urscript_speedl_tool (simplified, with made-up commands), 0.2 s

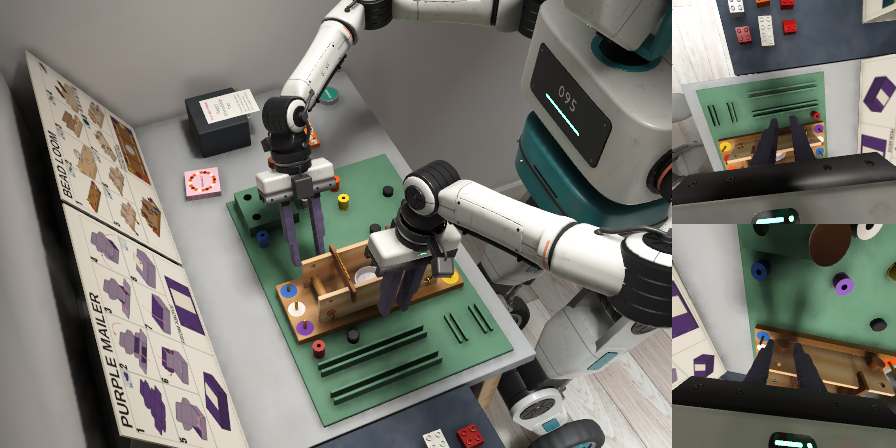R -51 1040 773, 13 87 -47, 92 7 39, 36. L 91 957 616, -14 99 -6, -91 -15 -39, 22. Base. Camera 1114, 0 78 63, 100 0 0

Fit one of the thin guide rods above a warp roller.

right: speedl(in_tool([-0.045, -0.007, -0.179, 0.01, 0.11, -0.13]), a=5)
right: rq_move(182)
left: speedl(in_tool([0.000, 0.000, 0.000, 0.00, 0.00, 0.00]), a=5)
left: rq_move(211)
set_base([0.000, 0.000, 0.00])
